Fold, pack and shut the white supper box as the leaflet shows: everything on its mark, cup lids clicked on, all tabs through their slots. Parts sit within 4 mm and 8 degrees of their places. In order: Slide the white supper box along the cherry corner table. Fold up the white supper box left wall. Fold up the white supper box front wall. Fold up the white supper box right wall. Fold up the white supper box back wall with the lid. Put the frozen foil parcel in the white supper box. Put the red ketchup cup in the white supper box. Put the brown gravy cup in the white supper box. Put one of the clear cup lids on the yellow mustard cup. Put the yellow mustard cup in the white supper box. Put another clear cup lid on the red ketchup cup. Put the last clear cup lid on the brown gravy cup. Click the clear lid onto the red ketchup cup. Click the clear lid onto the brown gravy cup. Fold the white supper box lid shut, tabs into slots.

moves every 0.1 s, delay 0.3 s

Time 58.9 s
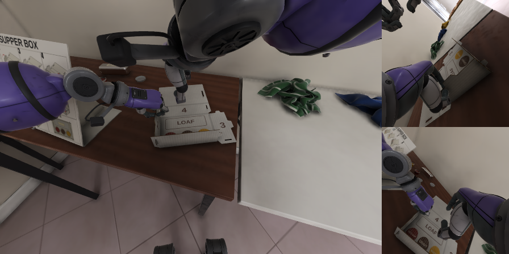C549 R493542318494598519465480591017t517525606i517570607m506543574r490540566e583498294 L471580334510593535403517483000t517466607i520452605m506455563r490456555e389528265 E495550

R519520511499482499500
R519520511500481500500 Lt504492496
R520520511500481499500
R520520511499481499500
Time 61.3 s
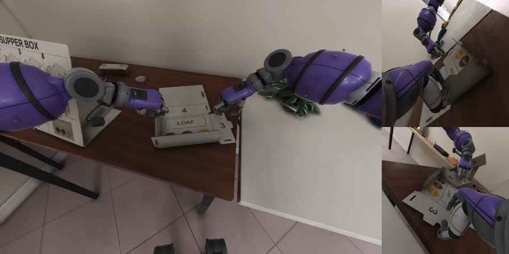C549 R532587340486599498402486487017t517525606i517570607m506543574r490540566e602535286 L471581334510593535403517483000t517466607i520452605m506455563r490456555e389528265 E495550

R499517501
R499510500
R497504500
R495502499
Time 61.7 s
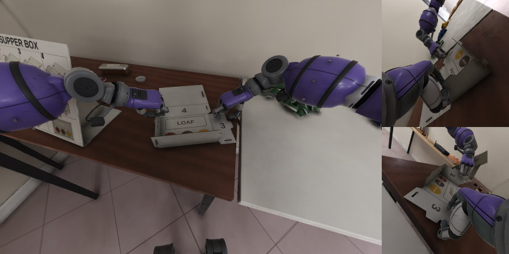C549 R532592340486599498402486487017t517525606i517570607m506543574r490540566e601536287 L471580334510593535403517483000t517466607i520452605m506455563r490456555e389528265 E495550

R493501499
R494501499
R495501500t500500501
R496501500
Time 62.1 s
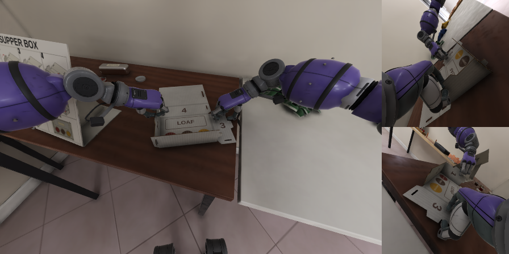C549 R531593340486599499402486487017t517524606i517570607m506543574r490540566e601537287 L471580334510593535403517483000t517466607i520452605m506455563r490456555e389528265 E495550

R497500500
R498498500
R498497500t500502499
R498495500
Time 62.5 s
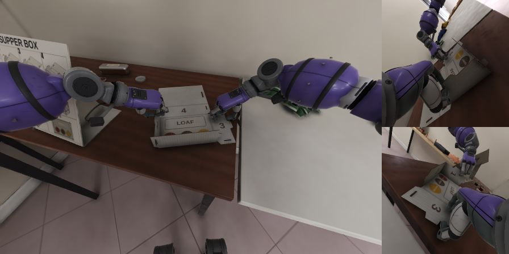C549 R530593340486599499402486487019t517523607i517570607m506543574r490540566e600537288 L470580334510593535403517483000t517466607i520452605m506455563r490456555e389528265 E495550

R497494500
R497494500t500503498 Lt504491495i502510493
R497495500t499504498
R497495500
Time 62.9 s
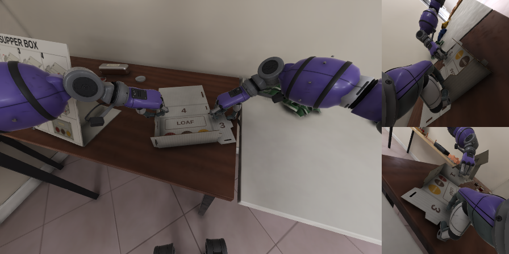C549 R530591340486599499402486487019t517522607i517570607m506543574r490540566e600536287 L471580334510593535403517483000t517466607i520452605m506455563r490456555e389528265 E495550

R497494499t499504498
R496494500t500504498
R496494500t500504498
R495494500t500504499
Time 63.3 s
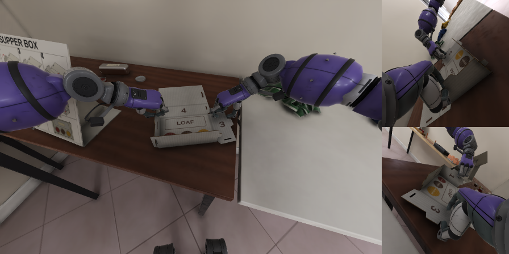C549 R529589340486599499402486487019t516523606i517570607m506543574r490540566e601535287 L470580334510593535403517483000t517466607i520452605m506455563r490456555e389528265 E495550

R495495500t500504499
R495495500
R494494499
R494494499t500504500
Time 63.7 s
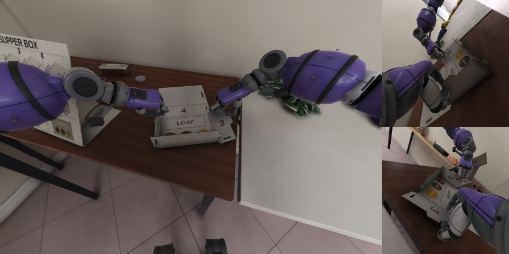C549 R528586340486599499402486487018t517524606i517570607m506543574r490540566e600534288 L470580334510593535403517483000t517466607i520452605m506455563r490456555e389528265 E495550

R493495499 Li502509494
R493496500
R493496499
R493497499
